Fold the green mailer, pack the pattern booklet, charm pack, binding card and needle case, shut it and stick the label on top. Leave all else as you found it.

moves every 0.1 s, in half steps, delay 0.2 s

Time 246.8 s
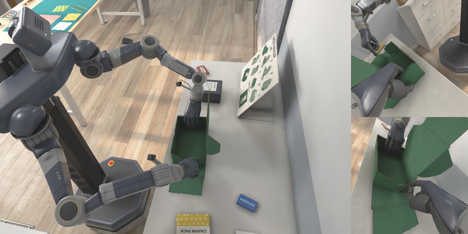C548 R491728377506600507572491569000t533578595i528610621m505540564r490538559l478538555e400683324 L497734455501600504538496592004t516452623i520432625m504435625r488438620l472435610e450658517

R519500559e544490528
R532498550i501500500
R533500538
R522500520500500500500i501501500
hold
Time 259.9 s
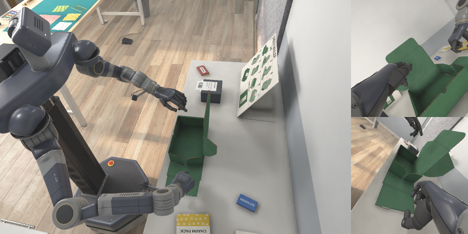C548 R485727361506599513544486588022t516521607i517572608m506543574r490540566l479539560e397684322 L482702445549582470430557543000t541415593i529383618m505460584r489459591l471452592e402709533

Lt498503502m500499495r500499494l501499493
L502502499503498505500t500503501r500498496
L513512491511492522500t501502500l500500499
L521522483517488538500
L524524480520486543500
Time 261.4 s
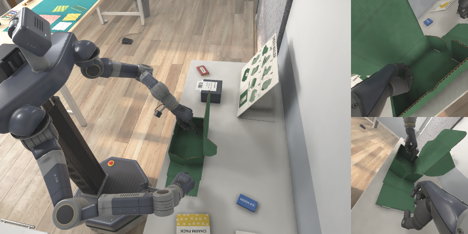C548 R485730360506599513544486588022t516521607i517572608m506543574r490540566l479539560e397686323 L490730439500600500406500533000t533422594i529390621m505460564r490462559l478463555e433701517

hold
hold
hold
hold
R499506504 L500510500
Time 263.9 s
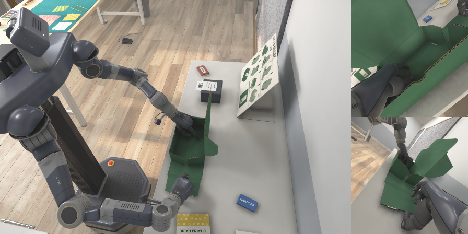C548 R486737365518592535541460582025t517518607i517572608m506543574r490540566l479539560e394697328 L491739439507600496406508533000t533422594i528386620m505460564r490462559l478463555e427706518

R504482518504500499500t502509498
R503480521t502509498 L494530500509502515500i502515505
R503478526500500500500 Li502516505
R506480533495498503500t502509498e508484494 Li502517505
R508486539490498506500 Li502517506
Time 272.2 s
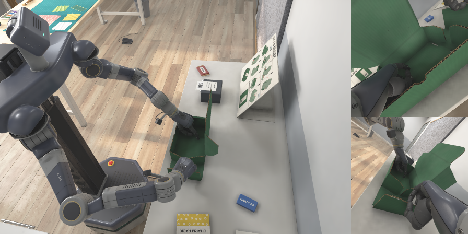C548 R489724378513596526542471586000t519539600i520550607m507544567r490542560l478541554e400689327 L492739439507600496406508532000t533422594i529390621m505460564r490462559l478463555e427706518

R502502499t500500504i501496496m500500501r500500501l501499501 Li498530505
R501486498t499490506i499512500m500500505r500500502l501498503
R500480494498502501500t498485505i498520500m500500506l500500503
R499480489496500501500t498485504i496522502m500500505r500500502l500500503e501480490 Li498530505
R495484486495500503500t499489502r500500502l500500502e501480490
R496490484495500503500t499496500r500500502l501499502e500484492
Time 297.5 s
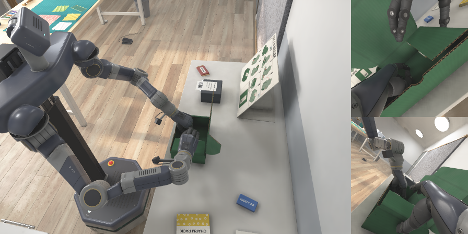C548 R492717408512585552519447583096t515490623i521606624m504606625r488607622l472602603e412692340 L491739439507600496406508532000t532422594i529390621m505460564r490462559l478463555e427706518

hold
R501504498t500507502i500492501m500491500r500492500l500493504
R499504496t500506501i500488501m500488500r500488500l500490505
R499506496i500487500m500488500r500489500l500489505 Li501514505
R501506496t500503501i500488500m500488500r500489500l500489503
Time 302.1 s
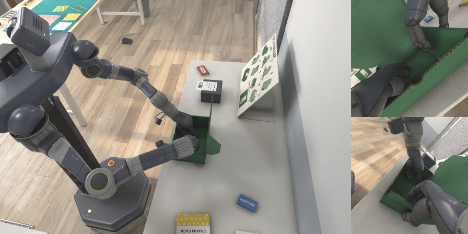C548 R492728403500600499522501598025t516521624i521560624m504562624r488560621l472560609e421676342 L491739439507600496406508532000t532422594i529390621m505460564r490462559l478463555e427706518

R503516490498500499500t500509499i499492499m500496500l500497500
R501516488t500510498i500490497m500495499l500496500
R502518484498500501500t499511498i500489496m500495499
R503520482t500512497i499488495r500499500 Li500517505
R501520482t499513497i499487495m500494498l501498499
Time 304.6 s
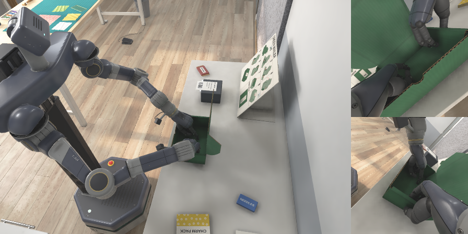C548 R492730400499600498521502598008t515532622i517555625m504556624r487557621l472555609e421677342 L491739439507600496406508533000t532422594i529389621m505460564r490462559l478463555e427706518

Rt503523491i502481493m501490497r501499500l501497499
hold
Rt503524490i501480492m501489496r500498500
hold
hold
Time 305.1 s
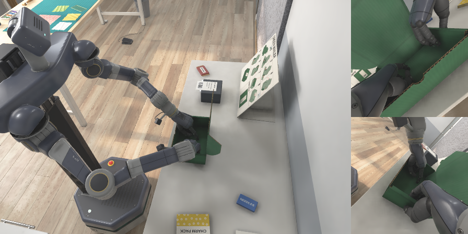C548 R492730399499600498521502598004t516534622i521553626m505554625r488556621l473554609e421677342 L491739438507600495406508533000t532422594i529390621m505460564r490462559l478463555e427706518

Rt501523491i498482493l500497499 L495500505
R500498494t500517494i499486494m500492496 L496466507
R500500494t500513496i498489496m499494498l499498500 L500440506507498512500
Rt499511496i498492496m499496498 L499424502i500497499e542454497
Rt499509497i498493497r500501501l500499500 L489428493502502501500i502485497
R498502501t500508498i499494498m500497499 L474440483499506496500i502483496
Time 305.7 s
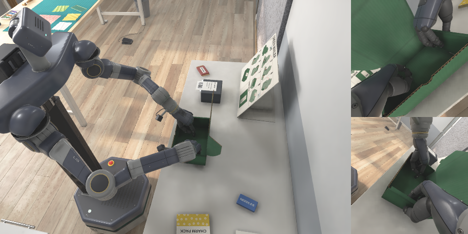C548 R492730398499600498522503598005t516532623i521551626m504552625r488555620l472553609e421677341 L491730440501600499405501533000t532422594i526411626m505460564r490462559l478463555e434699518

Rt500507498i499495498l501499500 L453456465498510493500i501488497
Rr500499500 L436468452497512489500i501493498
Rt500507499 L430474446495514486500e507504481
Rt500506499i500496499 L434480445495514488500e512502478
L447494444496508493500e516504465
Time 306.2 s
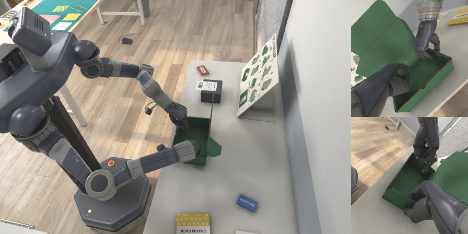C548 R492730398499600497522503598006t516531623i520551625m504552625r488555621l473552610e421677341 L480716431508600497409509540000t532422594i529391622m505460564r490462559l478463555e437697515

Rt500507498 L459508444e516506455
Rl500499500 L465516443500502500500e515504450
L470516449e514504454
L481510470
Rl501499499
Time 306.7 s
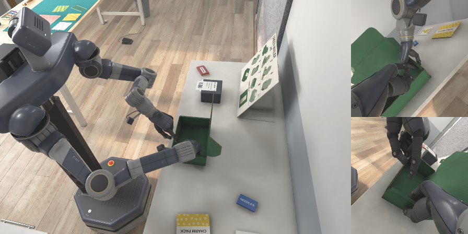C548 R492730398499600497522503598006t516530624i521551626m504552625r488555621l473552610e421677341 L469716417513599494412514545000t532422594i529390621m505460564r490462559l478463555e441698505

Rl501498499
hold
Rt500506499l501500500 L498502499
L498508491
Rt500505499 L498516485
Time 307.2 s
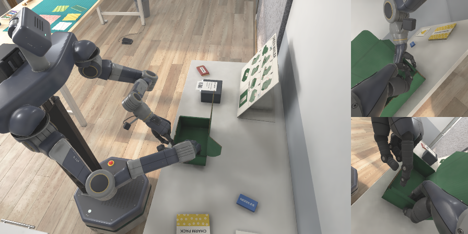C548 R492730398499600497522503598006t516530624i521551626m504552625r488555621l473551609e421677341 L466717413513599494412514545000t532422594i529390621m505460564r490462559l478463555e442698502

Ri500497499 L497522489
L497524497
L498522501
L495526505
Rl499500500 L497530505i500503501
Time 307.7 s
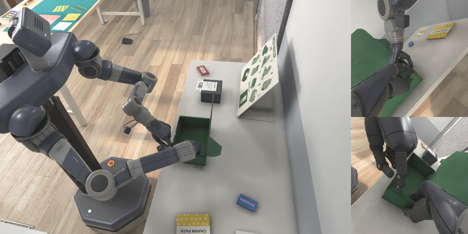C548 R492730398499600497522503598006t516530624i521551626m504552625r488555621l474552609e421677341 L466721411513599493412515545000t532422594i529389621m505460564r490462559l478463555e441700500

R499502502500500500500 L498532506
L498534506i500506502
L500536506i499507503
L501540504i499510505e499500502
R499500502t502506499 L501540504i498514507
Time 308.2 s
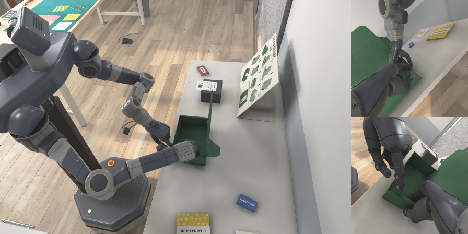C548 R492730398499600497522503597007t515529624i521550625m504551625r488555621l473552609e421677342 L465724411517598490413520545000t532422594i531380616m505460564r490462559l478463555e437704504

hold
Rm500500499 Li495519509
Li494522510
Rt503508498 Li493524511
R500500500 Li493525511
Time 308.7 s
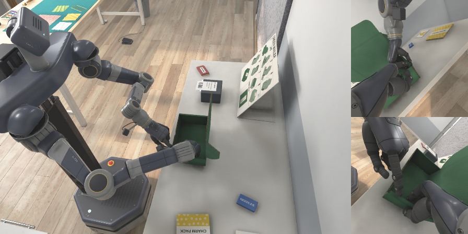C548 R492730398499600497522503597007t515528624i521549625m504550624r488555621l473552609e421677342 L465726411518598488413522545000t532422594i533375613m505460564r490462559l478463555e436704505

L502530507i493527511
Ri500499499m500499500 Li493528511
Li493531511
Li494532511
Li494534511
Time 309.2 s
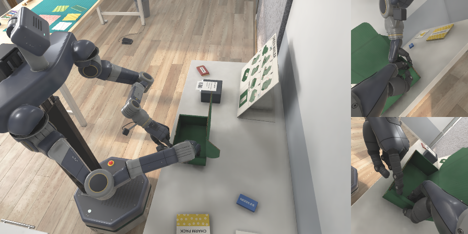C548 R492730398499600497522503597007t515529624i521550625m504551624r488555621l473552609e421677342 L465726412519597488414523545000t532422594i531377615m505460564r490462559l478463555e435704506

R501500498t503508498i500496499m501497499 Li495535511
Li495536511
Li496537510
Rt501503499i499498499m500498499 L501526502i496537510
Rt500499500i499500500m499500500 L502510501i496537509
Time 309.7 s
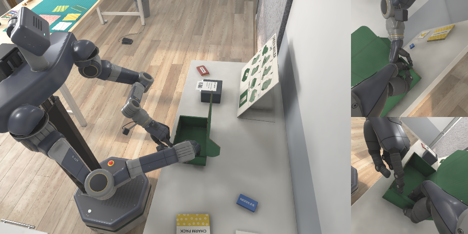C548 R492730398499600497522503598006t516530624i522551626m504552625r488555621l473552609e421677342 L465725412520597487414523544000t532422594i528380617m505460564r490462559l478463555e435704506

Rt500498500i500502500m499502500r500502500l500502500 L502498501
Rt500497500i500503500m500503500r500504500 L500488500i497536507
Rt500496500i500505500m500504500r500505500l499504500 L497476505i497533505
R498498501t500491500i500515500m500513500r500510500l500512500 L498452514i501498500e524470494
Rt500489501i500517500m500513500r500514500l500519500 L494448540i503478497e511474522
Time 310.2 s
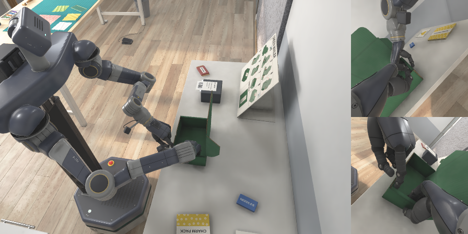C548 R492730398499600497522503597010t516528623i521553626m504554625r488556621l473554609e421677341 L466723411515598492412517545000t532422594i525409625m505460564r490462559l478463555e439702503

Rt499494501i500514500m500514500r500511500l500516500 L489456572i504475496e488488553
Rt499500500r500507500 L490462591i502484496e472496573
Rt500503500l500504500 L493466595500502500500i501493498e460498580
R497476503 L503470596500506500500
R497440503 L516474595502510501500
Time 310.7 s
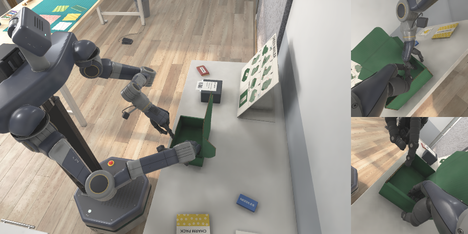C548 R492730398499600497522503597037t515520624i521572626m504572625r488572621l473573609e420677341 L465710428513599493412515545000t532423595i528392622m505460564r490462559l478463555e436698517

R496422499500504500500 L522478595502512501500
R494426492500508500500e498464483 L526478596500512500500e430490570
R490440477502516499500e485470469 L529478595499512502500
R485456463502528499500 L529478595500512500500
R481466456502534499500 L519484567500510500500
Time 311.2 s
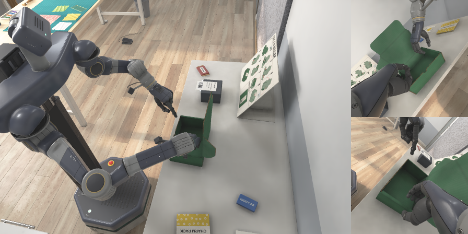C548 R492716398499600497525503597036t515521624i521572626m504572625r488573621l473575610e420670338 L470704452512599492416514553000t532423595i529390622m505460564r490462559l478463555e420697534

R481468456504534499500 L507492529
R486478467504526499500 L501498504
R493490486
R497498497
hold
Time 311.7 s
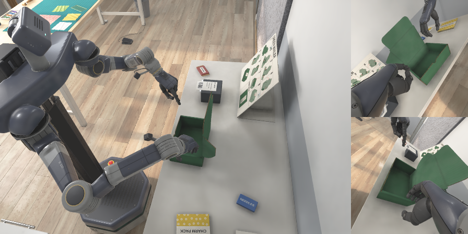C548 R488706387500600501551499586036t515521624i521572626m504572625r488573621l473575610e410667326 L474700467511599491420514558000t532423595i529390622m505460564r490462559l478463555e411695541

hold
hold
hold
R496498499 L497500497
R494496498
hold
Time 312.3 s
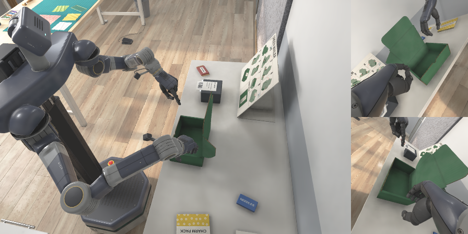C548 R488706387500600501551499586036t515521624i521572626m504572625r488573621l473575610e410667326 L474700467511599492420514558000t532423595i529390622m505460564r490462559l478463555e411695541

hold
R498500499
R496500499500502500500
R470494480500516500500
R438484452500532500500e431492447
R419478439500538500500e411484439
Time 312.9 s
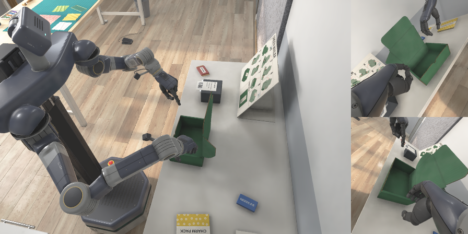C548 R486705387500600501553500585036t515521624i521572626m504572625r488573621l473575610e407667323 L474701466511599491420514558000t532423595i529390622m505460564r490462559l478463555e411696541

R415480438500540500500e401484445
R419480439500542500500e398486454
R421480440499540502500e402486465
R420482442501540502500e401484476
R418482441501540502500
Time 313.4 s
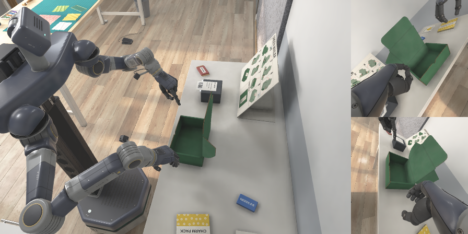C548 R465700370501600500581499559036t515521624i521572626m504572625r488573621l473575610e379663309 L474701466511599492420514558000t532423595i529390622m505460564r490462559l478463555e411696541

R419480439499540502500
R423480440499540502500
R448486461499526502500
R481494487
R498500499e502488501
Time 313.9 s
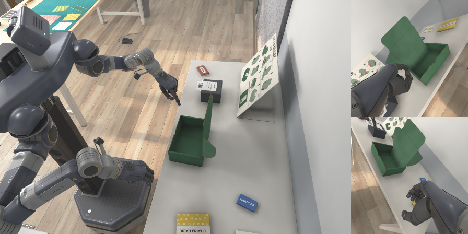C548 R444695354500600501597500525036t515521624i521572626m504572625r487573621l473575610e352661307 L474701466511599491420514558000t532423595i529390622m505460564r490462559l478463555e411695541

R501500502500500500500e501494498
hold
hold
R498498499
hold
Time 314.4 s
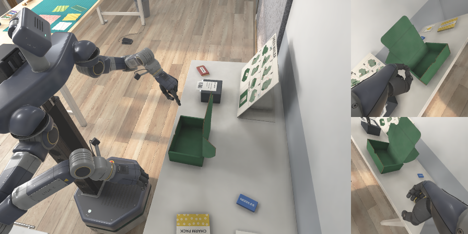C548 R443695353500600501597500523036t515521624i521572626m504572625r488573621l473575610e351660307 L474701466511599492420514558000t532423595i529390622m505460564r490462559l478463555e412696541

hold
R500500500
hold
hold
hold
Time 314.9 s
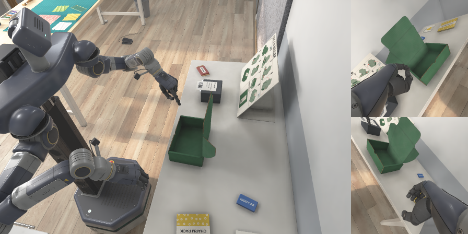C548 R443695353500600501597500523036t515521624i521572626m504572625r488573621l473575610e352660307 L474701466511599492420514558000t532423595i529390622m505460564r490462559l478463555e412696541

R498494501e502492501 L498494499e498492499
R498480501e502478501 L498480499e500480500
R498466501e502466499 L498466501e502468499
R498454499e504460499 L498454501e506458500
R498452499e504458499 L499452502e506454500
R498458501e504460499 L499458502e502458501
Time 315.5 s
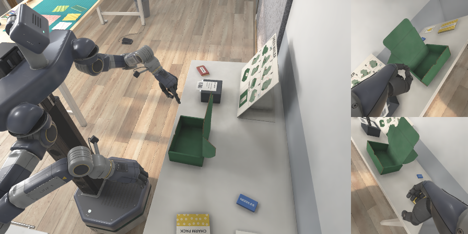C548 R443689353500600501597500523036t515521624i521572626m504572625r488573621l473575610e352654307 L474695466511599492420514558000t532423595i529390622m505460564r490462559l478463555e412689541

R498462501e504462499 L498462501e500462500
R498462501e504462499 L498462501e502462499
R498462501e504464499 L498462499e502462499
R498462499e502464501 L498462499e501462498
R498460499e502460501 L498460501e501460498
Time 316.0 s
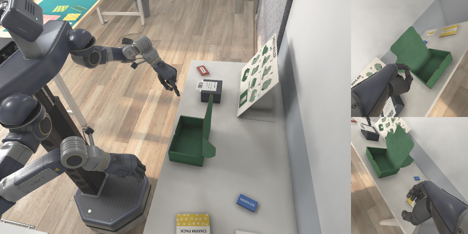C548 R443678353500600501597500523036t515521624i521572626m504572625r488573621l473575610e352643307 L474683466511599492420514558000t532423595i529390622m505460564r490462559l478463555e413678541

R498460501e502460499 L498460501e500462500
R498462501e502462499 L498464501e500464500
R498472501e502468501 L498472501e496470499
R498486499e502480501 L498484501e493480496
hold
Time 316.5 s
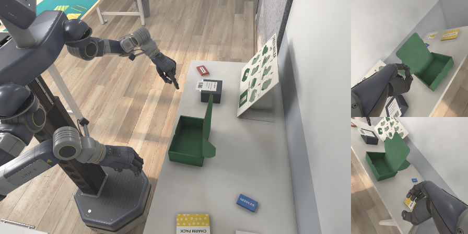C548 R443668353500600501597500523036t515521624i521572626m504572625r488573621l473575610e352634307 L474674466511599492420514558000t532423595i529390622m505460564r490462559l478463555e412669541

hold
R498498501
L500498500
hold
L498498501 B504501503
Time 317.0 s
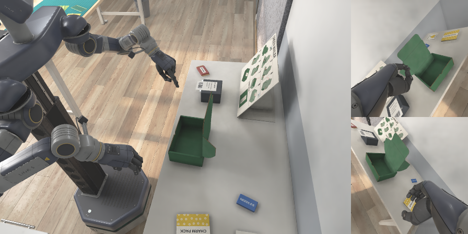C548 R443667353500600501597500523036t515521624i521572626m504572625r488573621l473575610e352632307 L474672466511599492420514558000t532423595i529390622m505460564r490462559l478463555e411667541

B512502509
B522503516
R508500502499500502500 B532505523
B541507530
B547509535
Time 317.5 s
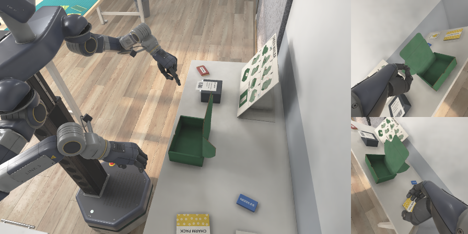C548 R452666356501600501596499527036t515521624i521572626m504572625r488573621l473575610e367631307 L479672470512599492418514555000t532423595i529390622m505460564r490462559l478463555e416667543

B551510538
B553510540
R495498503 B554510540
B552510538
B548509535
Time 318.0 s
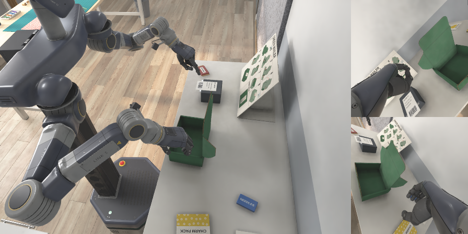C548 R492667371499600501592500540036t515521624i521572626m504572625r488573621l473575610e415631311 L502672488512599494411514543000t532423595i529390622m505460564r490462559l478463555e428667552

B541507531
B534506526
B525504519
B515502511
hold
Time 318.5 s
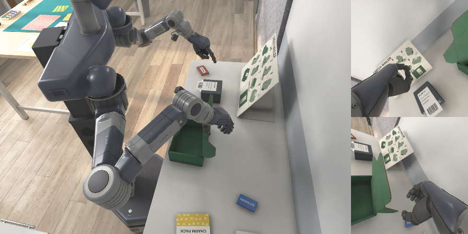C548 R521667388499600500586500550036t515521624i521572626m504572625r488573621l473575610e446631317 L518672505513599495407514533000t532423595i529390622m505460564r490462559l478463555e436667558

hold
hold
hold
hold
hold
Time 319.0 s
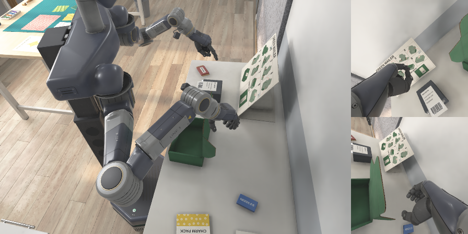C548 R524666390500600501586500552036t515521624i521572626m504572625r488573621l473575610e452631319 L519672508514599495406514531000t532423595i529390622m505460564r490462559l478463555e437667560

hold
hold
hold
Rt500497501i500505500m500502501
Rt499481501i500522498m500514500r500507501l499502500 L500500500
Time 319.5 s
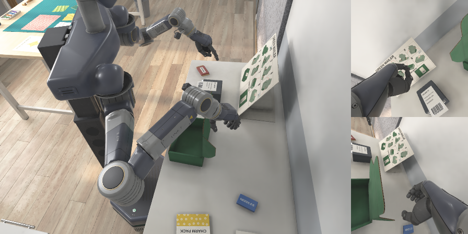C548 R525667391499600501586500552036t515521624i521572626m504572625r488573621l473575610e452631319 L520672508513599495406514531000t532423595i529390622m505460564r490462559l478463555e437667560

Rt499462496i500542491m500534496r500523499l499512499
Rt500452485i500548483m500543490r500542492l498527493
Rt499463483i500532485m501538486r500542487l498538483
Rt500478485i500517489m501527486r500534485l496537475
Rt501492492m500514491l500520484
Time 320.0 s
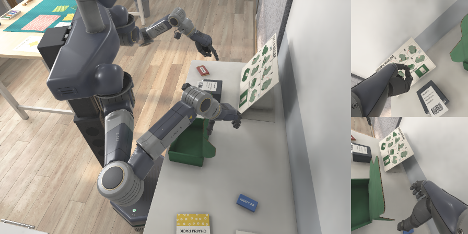C548 R525667391499600501586500552096t515477618i521619615m504611620r487605618l471595606e452631319 L520672508513599495406514531000t532423595i529390622m505460564r490462559l478463555e437667560

Rr500509494l500509491
R498500499t501502501i500499501m500498501r500498501l501500500
R505512481500514500500t500509508i500490508m500489509r500488509l502492508
R512530454500536500500t500511510i500488510m500488510l502490510
R514540440500548500500t500510508i500488509m500489509r500489509l501491509
